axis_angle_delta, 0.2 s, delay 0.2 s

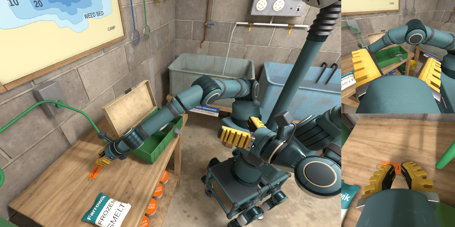R 844 -167 57, 73 -32 -60, -40 -92 0, 15. L 446 122 332, 13 -99 -7, -98 -11 -19, 87. Camera 742 350 639, -32 -72 -62, -91 42 -1

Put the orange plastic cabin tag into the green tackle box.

right position: 4.8 -3.2 -2.2; rotation: 0.68 0.71 -0.21 0.1; gripper: 1.3
left position: 0.1 -0.1 0.0; rotation: 0.60 0.73 0.31 0.1; gripper: 8.7
